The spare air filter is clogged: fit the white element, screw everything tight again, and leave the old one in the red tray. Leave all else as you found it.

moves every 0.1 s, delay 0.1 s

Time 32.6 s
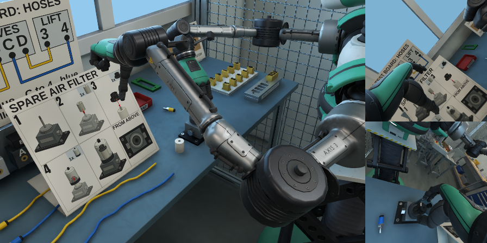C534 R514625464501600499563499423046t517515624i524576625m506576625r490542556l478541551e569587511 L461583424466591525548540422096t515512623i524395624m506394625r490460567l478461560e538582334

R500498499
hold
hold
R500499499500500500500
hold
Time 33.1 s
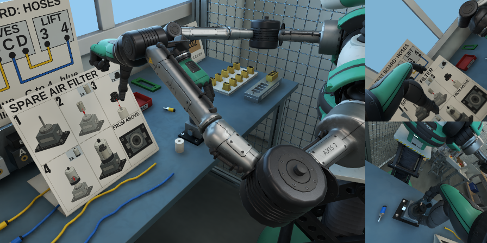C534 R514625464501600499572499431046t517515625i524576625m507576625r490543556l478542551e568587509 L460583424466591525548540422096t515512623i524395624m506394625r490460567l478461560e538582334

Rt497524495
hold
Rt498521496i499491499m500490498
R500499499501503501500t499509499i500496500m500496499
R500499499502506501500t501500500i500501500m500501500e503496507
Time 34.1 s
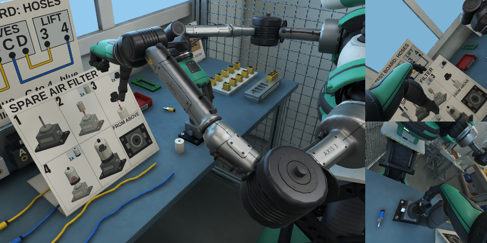C534 R513625463500600501549501413052t517512625i524579625m507579625r490543556l478542551e573587520 L460583423466591525548540422096t515512623i524395624m506394625r490460567l478461560e538582334

R502500502498560501500t499492500i500509500m500509500r500498506l501498505
R502499501498559501500r500498505l500498504
R501499500498558501500t499499500r500498507l501498506e531490533
R500498499499556502500i500501500
R501499499499553502500r500499504l501499504
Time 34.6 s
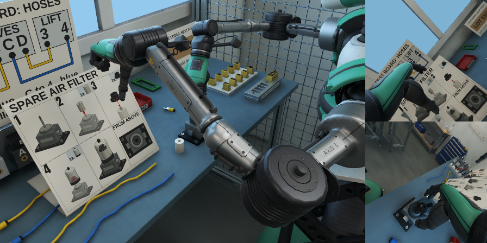C534 R514626464501600501452501412070t516504625i524589625m507589625r490540563l478539556e588585539 L461583423466591525548540422096t515512623i524395624m506394625r490460567l478461560e538582334

R501499499498551502500t499500500r500500502e509478507
R501499500499550501500
R500498500499550501500e490481490
R499500499499554501500
R499499500500557501500e473486472
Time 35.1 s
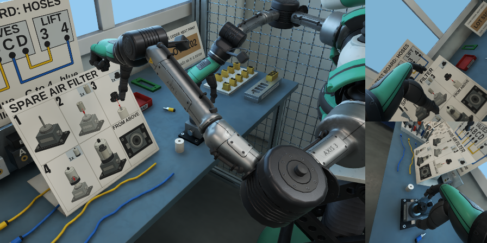C534 R514625464500600499402500483070t515504625i524589626m507589625r490540566l479539559e587577538 L461583423466591525548540422096t515512623i524395624m506394625r490460567l478461560e538582334

R499499500500559500500
R499498500500557500500t500501500i500498500m500497500e468491459
R500500500501543500500t500507500i500492500m500492500
R500499500501526500500t500510500i500488500m500488500
R500500500501509500500t500510500i500488500m500488500
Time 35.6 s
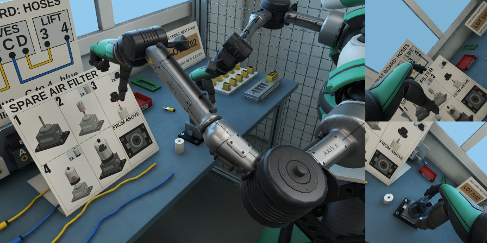C534 R514625464500600500424500565062t515507625i524584626m507584625r490540566l479539559e575574522 L460583423466591525548540422096t515512623i524395624m506394625r490460567l478461560e538582334

R500499500501495500500t500510500i500494500m500495500
R501500500501475499500t500500499i500499500m500499500
R502500500501457499500t500506499i499496499m500496498r500500499l500501499e523501532
R502500500500446499500t501514498i499491499m500491498r500500497l500500498
R502500500500444500500t501521497i499488498m499488497l501500497
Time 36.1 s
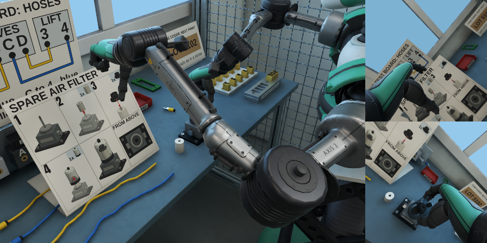C534 R513625464500600501406500534048t516515624i524578625m507578625r490540565l479539559e582574532 L460583423466591525548540422096t515512623i524395624m506394625r490460567l478461560e538583334

R502500499500444500500r500500497l501500497e528509528
R502500499500445500500t500521496i499485498m500486497r500500497
R501500499500446499500r500500497l500500498
R501500499500448499500r500500497l500500498
R501500500500448499500t502521496r500500497l500501498
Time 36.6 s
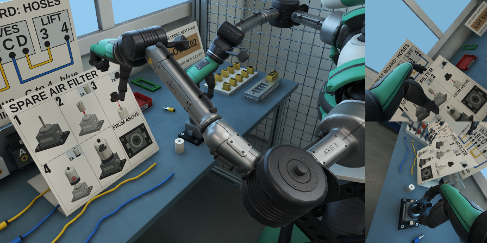C534 R513625464500600501418501443046t514516624i524577626m506577625r490540560l479539555e590580541 L460583423466591525548540422096t515512623i524395624m506394625r490460567l478461560e538582334

R501501500500448499500
R501500500500447499500t502522496r500501498l500501498
R501500500501445499500
R501500500501444499500
R501499500501444499500r499501499l500501499e465498457
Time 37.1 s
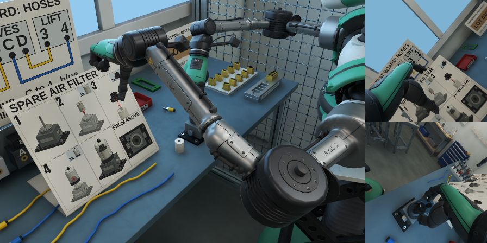C534 R513625464500600500496500400046t515515624i524576626m506576625r491541557l479540552e580588530 L460583423466591525548540422096t515512623i524395624m506394625r490460567l478461560e538582334

R501499500502444499500
R500498500502445499500
R500498500501460499500t502523495r500501499l500501499
R500498500501481500500
hold
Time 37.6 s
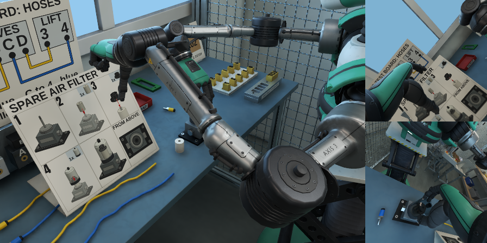C534 R513625464501600499571499430046t516515625i524576626m506575625r490542556l478542551e568585510 L460583423466591525548540422096t515512623i524395624m506394625r490460567l478461560e538582334

hold
R501498501501500500500
hold
hold
R501499500500500500500
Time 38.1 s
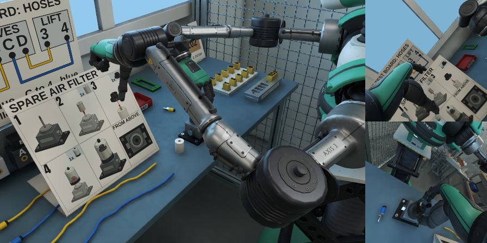C534 R513625464501600499572499431046t515515624i524576626m506575625r490542556l478542551e568585509 L460583423466591525548540422096t515512623i524395624m506394625r490460567l478461560e538582334

hold
hold
hold
R501499500500500500500
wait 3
R500499501501503501500t501521496i499490498m500491497r500501500
R500499501501506501500t500509499i499496499m500496499
R500499501501509501500t500499500i500501500m500501500r500499500
R500500501500514501500r500499500
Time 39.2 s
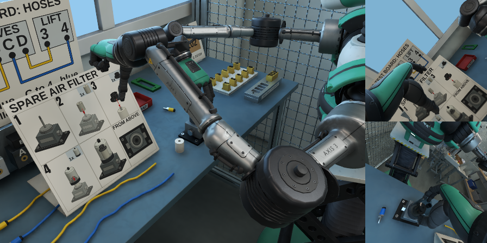C534 R514625464501600500567500426048t514514624i524576626m507576625r490543556l478542551e569586511 L460583423466591525548540422096t515512623i524395624m506394625r490460567l478461560e538582334

R500500501500528501500t501498500i500501500m500501500
R500501501499543501500t501498500i500502500m500502500e523507542
R501501501499551501500t501496500i500505500m500504500
R501501501498553501500t501492500i499512500m500511500r500499504l500499501
R501499500498553501500i499514499m500513499l501498505e532498538
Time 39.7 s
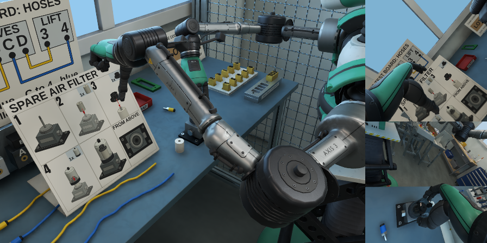C534 R513625464500600501513501401056t515510624i524581626m507581626r490542556l478542551e576588525 L460583424466591525548540422096t515512623i524395624m506394625r490460567l478461560e538582334

R501499499498553501500t500495500i499508500m500508500r500499507l501497505
R501499499499553501500i500501500m500502500l501498506
R501500499499553501500r500500504
R501499499498552501500r500500502l500500503e512479510
R501499499498551502500t500501500r500500502
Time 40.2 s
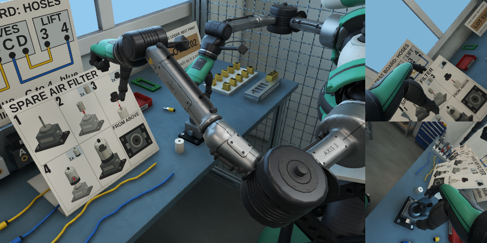C534 R514625464501600500422501437071t515504624i524590626m507590626r490540564l479539558e590582541 L461583423466591525548540422096t515512623i524395624m506394625r490460567l478461560e538582334

R501499499499551501500r500500502l500500502
R500499499500552501500
R499499499500553501500e477488478
R499499499500553501500
R499499500500553500500e470491465
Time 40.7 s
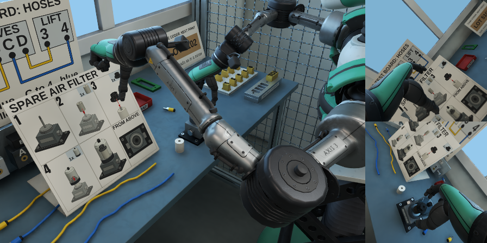C534 R514625464500600499402500522070t515504624i524590626m507590626r490540566l479539560e583575533 L460583423466591525548540422096t515512623i524395624m506394625r490460567l478461560e538582334

R500499500500552500500t500502500i500499500m500498500
R500500500500540500500t500508500i500493500m500492500
R501500499501525499500t500512500i500489500m500488500
R501500500501510499500t500511500i500489500m500488500
R501500500501497499500t500511500i500489500e501496500
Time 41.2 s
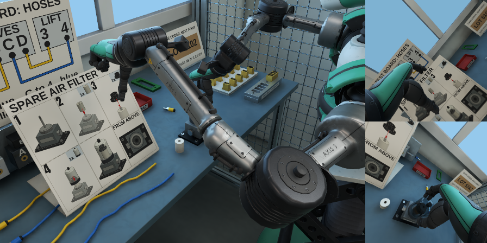C534 R514625464500600500431500572051t515514625i524580626m507580626r490540566l479539560e574575520 L460583423466591525548540422096t515512623i524395624m506394625r490460567l478461560e538582334

R501500500500477499500t500498500i500499500m500500499e512495517
R501500500500457499500t500505499i499497499m500496498r500500499l500500499
R502500500501446500500t500515498i499493499m500492498r500500497l501500497
R502500500501443500500t501522495i499488498m499488497
R501499499500443500500t500521496r500500497e529509531
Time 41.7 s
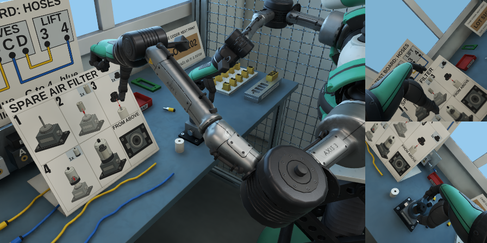C534 R514625464500600501401500512046t516517624i524578625m506579625r490540564l479539558e584576534 L460583423466591525548540422096t515512623i524395624m506394625r490460567l478461560e538582334

R501499499500443499500t500522495i499486498m500486497r500500497l501500497
R501499500500445500500
R501500500500447500500r500500497
R501500500500449500500r500500497l500500498
R500500500500449499500
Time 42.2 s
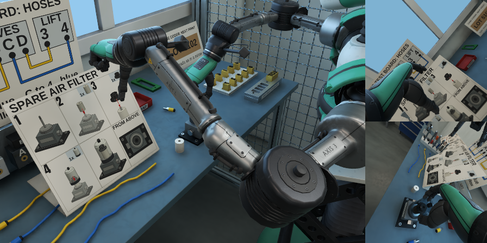C534 R513625464500600501432501427046t515517624i524577625m506578625r491540560l480539554e590582540 L460583423466591525548540422096t515512623i524395624m506394625r490460567l478461560e538582334

R500500500500447499500i499488498r500501497l500501498
R500500500501445499500
R500499500501444499500e468505465
R500499500501444499500t502523495r499501499l500501499
R499499499501443500500
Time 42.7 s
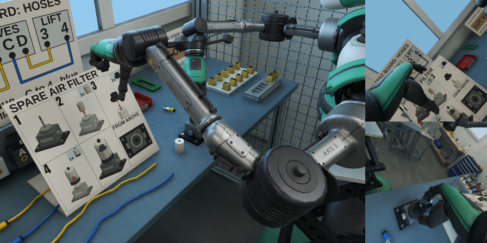C534 R514625464500600499520499402046t515516624i524576625m507577625r490541557l479540552e577588527 L460583423466591525548540422096t515512623i524395624m506394625r490460567l478461560e538582334

R499498499502443500500
R500498499502455500500r500501499l500501499e477487455
R500498499502476500500
hold
hold
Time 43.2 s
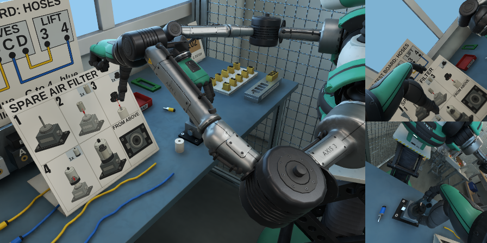C534 R513625464500600499572499431046t517515624i524576625m507576625r490542556l478542551e568585510 L460583423466591525548540422096t515512623i524395624m506394625r490460567l478461560e538582334

R500498500
R500498500501501500500t499519497i499492499m500492498
R500498500501503500500t499506500i500497500m500497500
R500499500500506500500t500499500i500501500m500501500
R500499500500509501500t500499500i500501500m500501500
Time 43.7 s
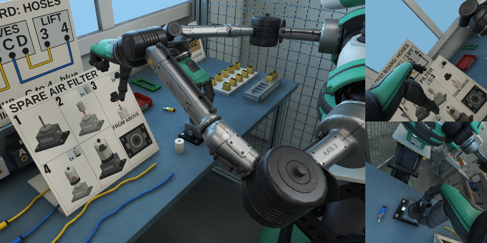C534 R514625464501600500570499428048t517514625i525576626m507577625r490542556l478542551e568585510 L460583423466591525548540422096t515512623i524395624m506394625r490460567l478461560e538582334

R500500500500514501500t501499500i500502500m500502500
R500501500500529501500t501498500i500502500m500502500
R500501501500544501500t500495500i499506500m500505500r500499501l500499501e523507542
R501501502499552501500t499489499i499511500m500510500r500497503
R502500501498554501500t498492500r500498506l500498505e532501544
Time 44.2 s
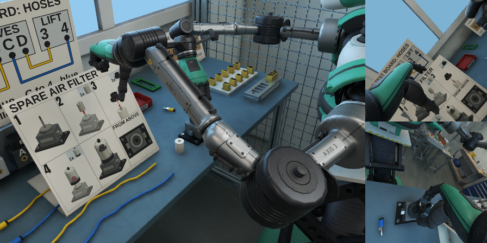C534 R513625464500600501530501405056t517510625i524581626m507581625r490542557l478541551e574587521 L460583423466591525548540422096t515512623i524395624m506394625r490460567l478461560e538582334

R502500500498554501500t498496500
R501499499498554501500t499500500e530488532
R501500499498553501500r500500502l501499503
R501499500498551501500r500500502
R501499500499551501500r500500502l501499502
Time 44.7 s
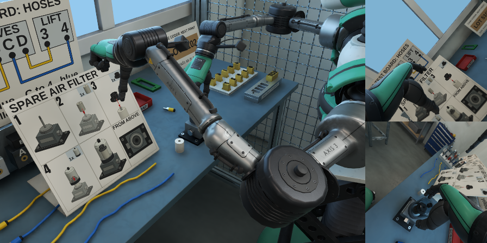C534 R514625464501600500434501425070t515504624i524589626m507589625r490540563l479539557e590582540 L460583423466591525548540422096t515512623i524395624m506394625r490460567l478461560e538582334

R501499499499551501500r500500502l500500502
R500499499499552501500r500500502e492481491
R500499499499553501500
R499499500500554501500e476485475
R499500500500554500500
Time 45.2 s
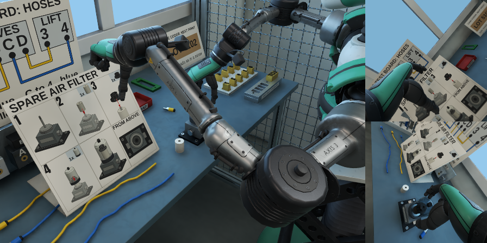C534 R514625464500600499400500506070t515504624i524589626m507589625r490540566l478539559e585574536 L461583423466591525548540422096t515512623i524395624m506394625r490460567l478461560e538582334

R499500500500554500500e470491464
R499500500500553500500t500502500i500499500m500498500
R500499500501542500500t500507500i500493500m500493500
R501500500501527499500t500512500i500489500m500488500
Rt500512500i500489500m500488500
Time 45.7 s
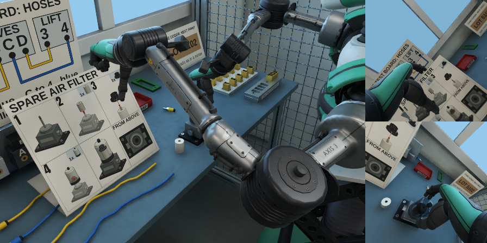C534 R513625464499600499432500573058t515510624i524583626m507582625r490540566l478539559e574572520 L460583423466591525548540422096t515512623i524395624m506394625r490460567l478461560e538582334

R501500501501499499500t500511500i500489500m500493500
R501499500501479500500t500498500i500495500m499500500e510495515
R501500500501458500500t500504500i500498500m499496499
R502500500501446499500t500514498i499494499m500492498r500501498l501501498
R502500500501443499500t501523496i499490498m500488497r500500497e531507538
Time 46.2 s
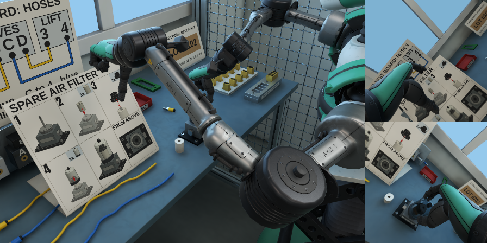C534 R513625464500600500411500546048t516514625i524577626m506578625r490540566l478539559e577571525 L460583423466591525548540422096t515512623i524395624m506394625r490460567l478461560e538583334

R502500500500442499500i499489498l501501497
R502500500500442500500t500523495i499487498m500486497r500500497
R501500500500444500500r500500497l500500498
R501500500500448500500l500500498
R501500500500449499500r500500497l500500498
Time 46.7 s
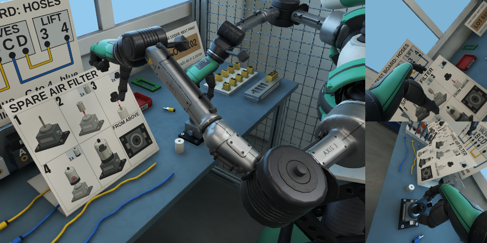C534 R513625464500600501417501444046t516517624i524577626m506578626r490540561l479540555e590578541 L460583423466591525548540422096t515512623i524395624m506394625r490460567l478461560e538582334

R500500500500449499500
R500500500500447499500m500486496r500501497l500501498
R500500500500445499500e476514477
R500500500501443499500
R500499500502443499500r499501498l500501498
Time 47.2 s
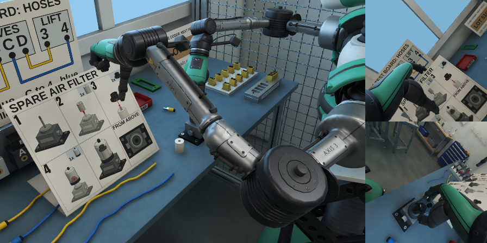C534 R513625464500600500495500400046t515516624i524576626m507577625r490541558l479541552e581586532 L460583423466591525548540422096t515512623i524395624m506394625r490460567l478461560e538582334

R500499500502443499500
R499498500501443499500e467491446
R499498500501451499500r500502499
R500498500501471500500
hold
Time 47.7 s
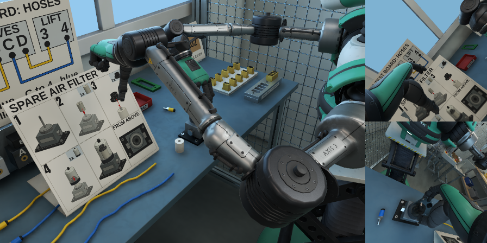C534 R513624463501600499571498430046t515516624i524576626m507577625r490543556l478542551e568584510 L460583423466591525548540422096t515512623i524395624m506394625r490460567l478461560e538582334

hold
hold
R500500500501500500500
R500497499501502500500
R500489500501509500500
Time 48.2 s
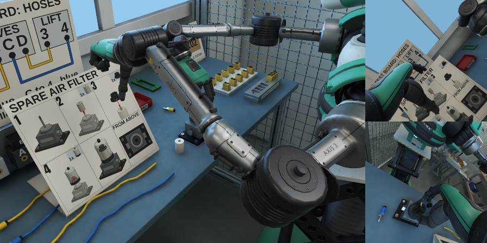C534 R514624464500600500572500430046t515516624i524576626m507577625r490543555l478542551e568584510 L460583423466591525548540422096t515512623i524395624m506394625r490460567l478461560e538582334

R500479501500516501500
R501470501499524501500
R501464500499529501500e513486526
R501463501499532500500e514484526
R500467506499532500500e517486527
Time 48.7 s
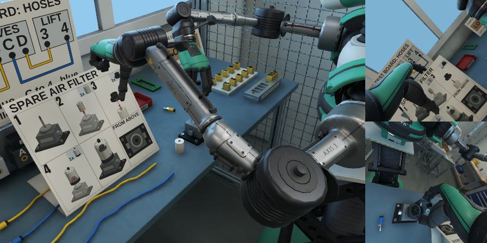C534 R513609464500600500537500407046t515516624i524576626m507577625r490543555l478542551e573579520 L460583423466591525548540422096t515512623i524395624m506394625r490460567l478461560e538582334

R499476518499532500500e521492530
R498487530499532501500e526496534
R497495540499532501500e530499535
R497500545499531501500e532501533
R496501547499531501500e533501530
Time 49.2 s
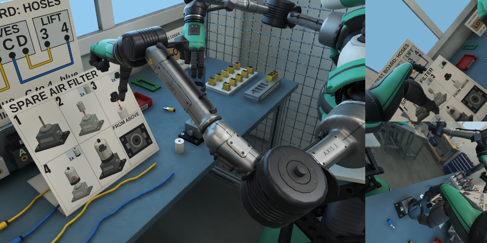C534 R512603479500600500482500402046t515516624i524576626m507577625r490543555l478542551e586576537 L460583424466591525548540422096t515512623i524395624m506394625r490460567l478461560e538582334

R497503546499531501500e533501527
R497505543499532501500e531501523
R497510538499529500500e527502518
R497520530499521500500e521506513
R498532522500512500500
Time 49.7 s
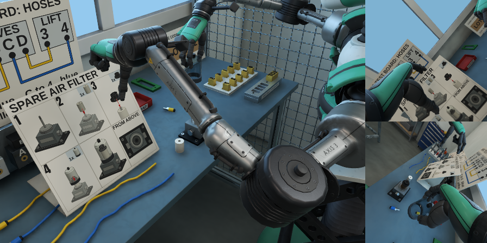C534 R510607498499600499439499421046t515516624i524576626m507577625r490543555l478542551e598577546 L461583423466591525548540422096t515512623i524395624m506394625r490460567l478461560e538582334

R499541512
R500545504500502500500
R500547500
R500544500e503515501
R501536500e503511501
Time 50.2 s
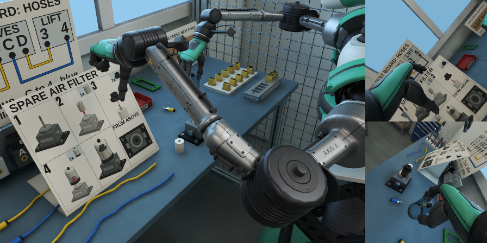C534 R509630503499600499433499426046t515516624i524576626m507577625r490543555l478542551e603587549 L460583423466591525548540422096t515512623i524395624m506394625r490460567l478461560e538582334

R501524500
R501512500
hold
hold
hold
R500502500
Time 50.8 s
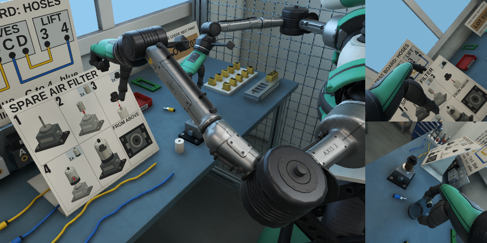C534 R509637503499600499433499426046t515516624i524576626m507577625r490543555l478542551e603589549 L460583423466591525548540422096t515512623i524395624m506394625r490460567l478461560e538582334

R500504500
R500506500
R500505500
R500505499
R500499500
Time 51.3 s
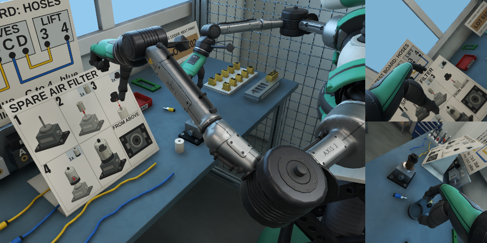C534 R509639503499600499433499426046t515516624i524576625m507577625r490543555l478542551e603590549 L461583423466591525548540422096t515512623i524395624m506394625r490460567l478461560e538582334

R500499500
hold
hold
hold
hold
Rt502521496i498490498m500490498
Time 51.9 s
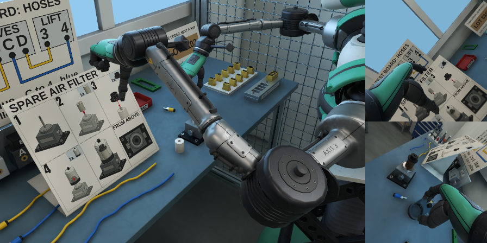C534 R509639503499600499433499426046t515516624i524576625m507577625r490543555l478542551e603590549 L461583423466591525548540422096t515512623i524395624m506394625r490460567l478461560e538582334

R500499500t501509499i499496499m500496499
R500498500t500499500i500501500m500501500
R501496500t500499500
R501486499t500498500i500502500m500501500
R501475499t500500499i500501500
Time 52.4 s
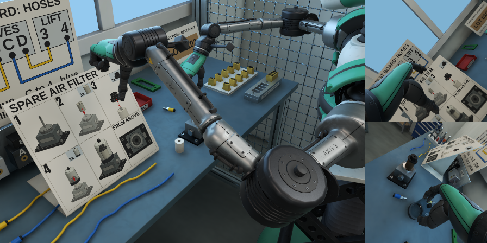C534 R509638503499600499433499426049t515513625i524577625m507578625r490543555l478542551e603589549 L460583423466591525548540422096t515512623i524395624m506394625r490460567l478461560e538582334

R500463495501503501500t500498500i500503500m500503500
R501461489500508500500t500497500i500504500m500503500r500499501l500499501
R502471476500518500500t500494500i500507500m500506500r500498504l500499504
R504485465500526500500t500499500i500503500m500502500l501497504e497480498
R505493458499531500500t500501500r500498506l501499505e494479496
